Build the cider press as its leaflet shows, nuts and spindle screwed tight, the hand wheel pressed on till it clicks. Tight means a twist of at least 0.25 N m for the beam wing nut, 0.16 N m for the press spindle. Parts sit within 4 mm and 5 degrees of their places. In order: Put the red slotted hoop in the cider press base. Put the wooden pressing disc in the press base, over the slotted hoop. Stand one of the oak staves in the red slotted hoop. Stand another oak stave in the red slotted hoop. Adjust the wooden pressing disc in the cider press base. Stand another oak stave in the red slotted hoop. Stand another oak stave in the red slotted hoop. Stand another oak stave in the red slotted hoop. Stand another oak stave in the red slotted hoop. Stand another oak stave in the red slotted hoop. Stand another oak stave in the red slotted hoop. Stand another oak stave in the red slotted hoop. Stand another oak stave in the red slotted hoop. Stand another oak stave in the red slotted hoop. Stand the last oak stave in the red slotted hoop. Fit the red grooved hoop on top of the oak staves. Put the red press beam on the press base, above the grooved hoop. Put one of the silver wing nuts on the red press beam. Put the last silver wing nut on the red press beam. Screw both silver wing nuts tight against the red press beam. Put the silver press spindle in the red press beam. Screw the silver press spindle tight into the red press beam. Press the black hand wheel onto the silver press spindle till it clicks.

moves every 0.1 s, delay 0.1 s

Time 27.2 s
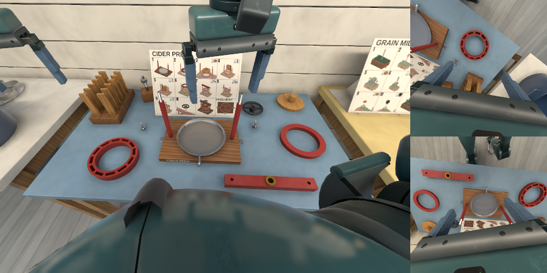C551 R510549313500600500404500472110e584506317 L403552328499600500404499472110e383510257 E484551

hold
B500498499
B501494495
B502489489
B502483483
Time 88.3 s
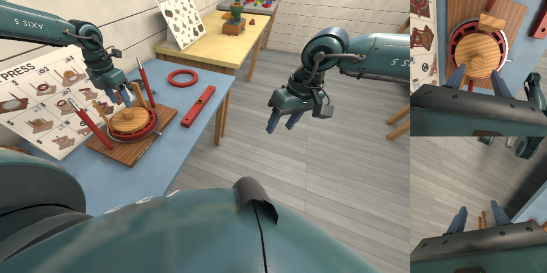C551 R555588326500600500404500473054e612523277 L424592362500600500591500458058e396506299 E514551

L500501500
hold
hold
hold
L499514501
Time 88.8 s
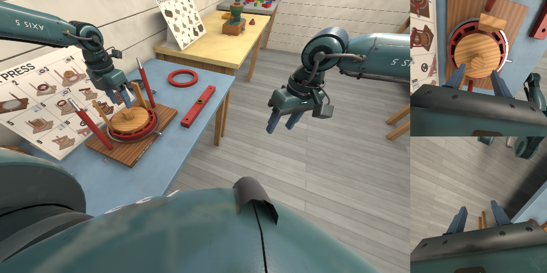C551 R555588326500600500404500473054e612523277 L424593362500600500591500458058e396507300 E514551

L497528502
L497530502
L499523501
L500513500
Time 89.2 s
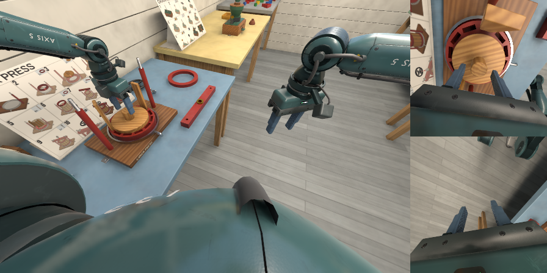C551 R555588326500600500404500473054e612523277 L423602363500600500591500458058e397510303 E514551

hold
L500500500
L500499500500500500460
L500500500500500500460
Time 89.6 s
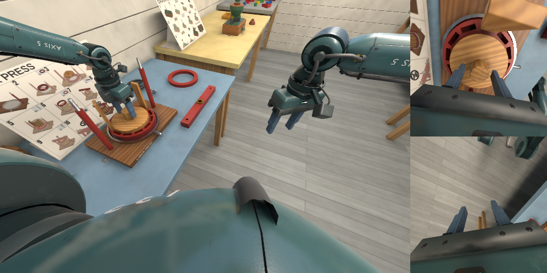C551 R555588326500600500404500473054e612523277 L424605363500600500591500458058e398511304 E514551

L500500500500500500460
L500500500500500500460
L500500500500500500461
hold
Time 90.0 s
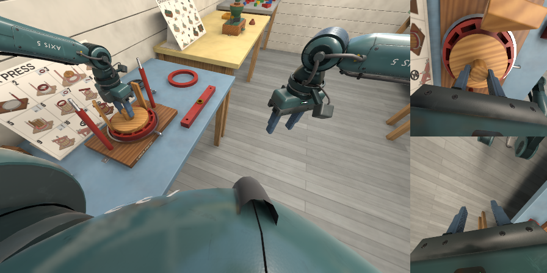C551 R555588326500600500404500473054e612523277 L423605363500600500591500458038e398511304 E514551

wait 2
L500499500
L501498501
L501497503
L501498504
L501500503
L500502501
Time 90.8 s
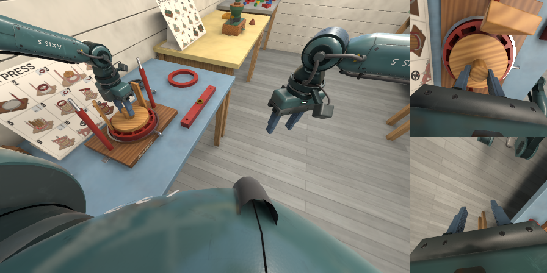C551 R555588326500600500404500473054e612523277 L424605364500600500591500458037e398511304 E514551

L500500500
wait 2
L500500500
L500500500500500500521
hold
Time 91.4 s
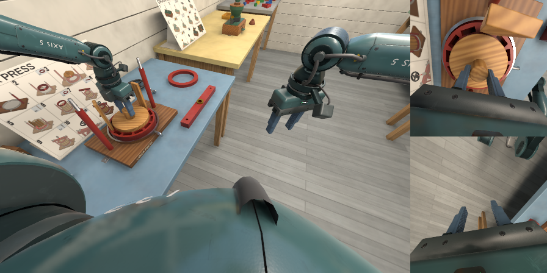C551 R555588326500600500404500473054e612523277 L424605364500600500591500458037e398511305 E514551

L500499500
hold
L500497500
L500484500
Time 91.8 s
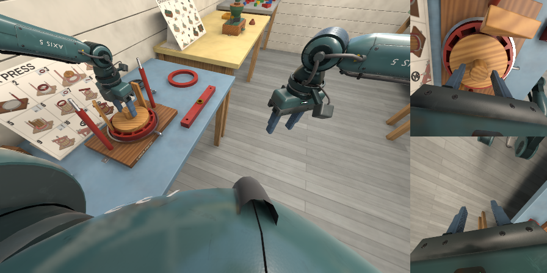C551 R555588326500600500404500473054e612523277 L424605364500600500591500458058e398511305 E514551

L499467499
L494451496
L486446491
L471456482
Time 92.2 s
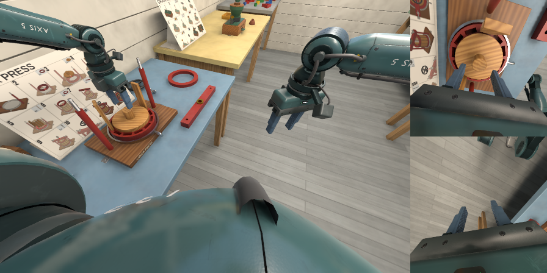C551 R555588326500600500404500473054e612523277 L423592364500600500591500458058e396506300 E514551

L456473474e467507460
L450488470499499500500e465519459
L452498469499499501468e469523460
L456502469e479512463
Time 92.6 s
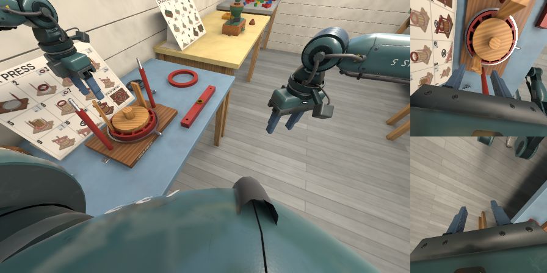C551 R555588326500600500404500473054e612523277 L406578354501600501591500459058e384508283 E514551

L458503469e488499464
L457503466e494491464
L455504461499499501500e498486461
L453505456e500487458
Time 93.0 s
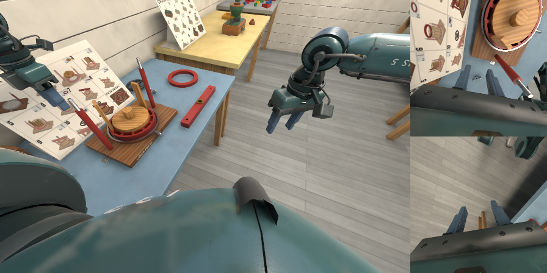C551 R555588326500600500404500473054e612523277 L387579340500600500591500459031e377510267 E514551

L454506453e502489459
L456507452499499500500
L457506452
L457506452500499501500
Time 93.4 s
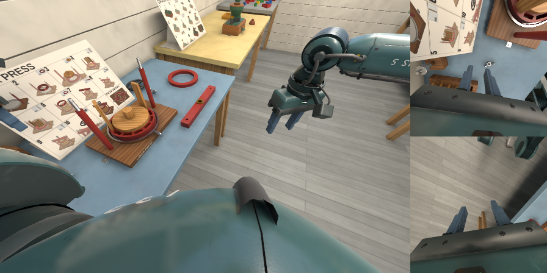C551 R555588326500600500404500473054e612523277 L368581320500600500592500461026e378505249 E514551

L457506451500499501500
L457506451
L457506452499499501500
L461506456
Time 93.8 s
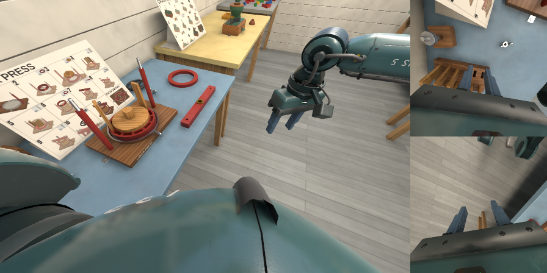C551 R555588326500600500404500473054e612523277 L349584299500600500592500462026e381503235 E514551

L470504466
L480502478500499501500
L490501489
hold
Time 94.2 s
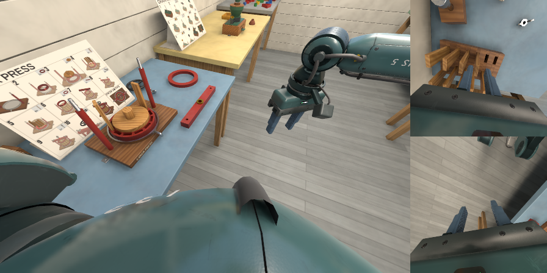C551 R555588326500600500404500473054e612523277 L336586283499600500593501463026e381505229 E514551

L499500500
hold
hold
L500500500
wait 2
L500509499
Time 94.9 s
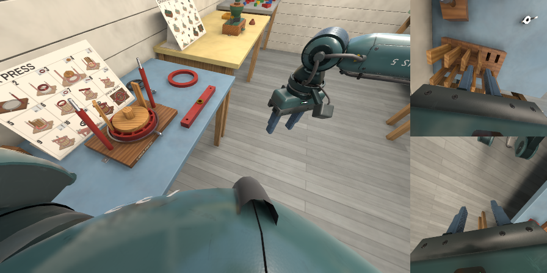C551 R555588326500600500404500473054e612523277 L335586282499600499593501463026e381505229 E514551

L500518498499500500500
L501520499
L501516500
L500509499e497507499
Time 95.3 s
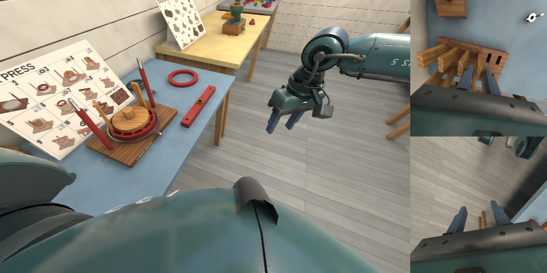C551 R555588326500600500404500473054e612523277 L335593282499600498593500463026e380507230 E514551

Le499504498
hold
L500500500500500500474
hold
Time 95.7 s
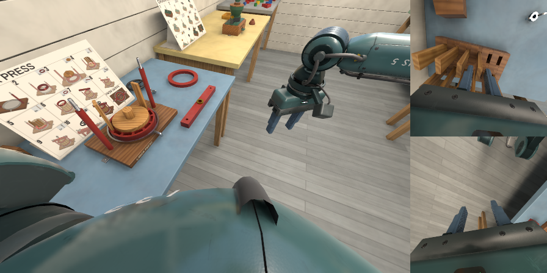C551 R555588326500600500404500473054e612523277 L335594281499600498593501463026e380508230 E514551

hold
hold
hold
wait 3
L500483500
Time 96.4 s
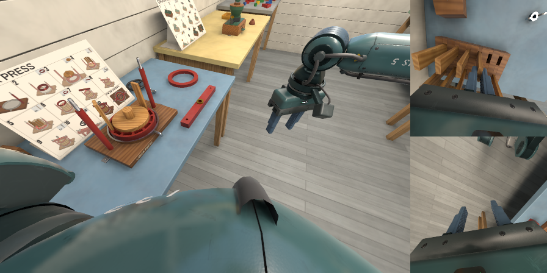C551 R555588326500600500404500473054e612523277 L335594282499600498593501463009e380508230 E514551

L501466502
L506456511500499500500
L512457524500497500500
L520472539500494500500
